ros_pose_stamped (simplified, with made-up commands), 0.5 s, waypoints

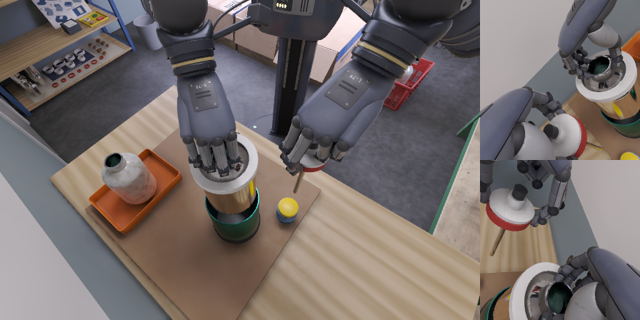R 699 16 366, 0 0 -100, 82 57 0, 42, tips 15 16 124, 21 72 125, 4 74 126, -13 65 122, -28 67 110. L 675 149 398, 0 0 -100, -86 51 0, 54, tips 15 -12 124, 24 -81 125, 6 -81 126, -10 -43 56, -22 -41 51. Base. Camera 901 139 701, -49 -23 -84, -35 94 -6
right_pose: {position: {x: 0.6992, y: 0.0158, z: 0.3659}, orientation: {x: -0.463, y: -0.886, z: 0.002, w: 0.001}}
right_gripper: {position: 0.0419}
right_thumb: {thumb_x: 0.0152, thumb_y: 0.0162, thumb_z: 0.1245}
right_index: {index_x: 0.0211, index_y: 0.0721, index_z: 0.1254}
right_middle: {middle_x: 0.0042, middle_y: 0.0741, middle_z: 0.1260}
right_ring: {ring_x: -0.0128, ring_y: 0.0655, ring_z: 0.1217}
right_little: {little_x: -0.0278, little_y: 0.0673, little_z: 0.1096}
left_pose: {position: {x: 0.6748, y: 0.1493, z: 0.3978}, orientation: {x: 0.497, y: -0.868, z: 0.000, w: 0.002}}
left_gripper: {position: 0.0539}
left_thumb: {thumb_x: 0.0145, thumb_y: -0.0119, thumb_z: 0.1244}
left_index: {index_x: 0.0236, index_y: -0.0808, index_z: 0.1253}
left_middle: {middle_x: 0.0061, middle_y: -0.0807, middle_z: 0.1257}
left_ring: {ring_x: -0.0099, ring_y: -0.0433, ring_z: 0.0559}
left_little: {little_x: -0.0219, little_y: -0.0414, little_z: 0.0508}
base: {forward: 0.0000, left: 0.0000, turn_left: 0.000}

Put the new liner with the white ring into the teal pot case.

right_pose: {position: {x: 0.6983, y: 0.0171, z: 0.2584}, orientation: {x: -0.462, y: -0.887, z: 0.000, w: -0.010}}
right_gripper: {position: 0.0273}
right_thumb: {thumb_x: 0.0166, thumb_y: 0.0449, thumb_z: 0.1172}
right_index: {index_x: 0.0203, index_y: 0.0560, index_z: 0.1212}
right_middle: {middle_x: 0.0039, middle_y: 0.0628, middle_z: 0.1224}
right_ring: {ring_x: -0.0125, ring_y: 0.0630, ring_z: 0.1211}
right_little: {little_x: -0.0277, little_y: 0.0671, little_z: 0.1095}
left_pose: {position: {x: 0.6742, y: 0.1491, z: 0.3984}, orientation: {x: 0.496, y: -0.868, z: 0.000, w: 0.002}}
left_gripper: {position: 0.0391}
left_thumb: {thumb_x: 0.0188, thumb_y: -0.0619, thumb_z: 0.1074}
left_index: {index_x: 0.0209, index_y: -0.0538, index_z: 0.1195}
left_middle: {middle_x: 0.0059, middle_y: -0.0554, middle_z: 0.1180}
left_ring: {ring_x: -0.0101, ring_y: -0.0431, ring_z: 0.0558}
left_little: {little_x: -0.0213, little_y: -0.0416, little_z: 0.0515}
